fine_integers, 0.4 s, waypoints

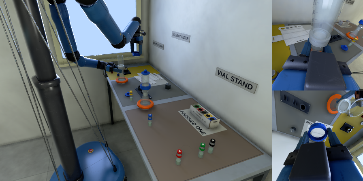R 574 86 1089, 0 0 -100, -27 96 0, 66. L 493 202 922, 61 -78 -17, -79 -62 0, 41. Base. Camera -238 -962 1419, 54 71 -46, 79 -61 -2
57357,8637,108910,4346,-31098,-2,6556,49329,20171,92178,18464,-8972,15459,4115,0,0,0

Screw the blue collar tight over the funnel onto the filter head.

51646,18443,109184,7363,-30505,-93,5571,49255,20169,92245,18430,-8967,15473,3272,10,1,4
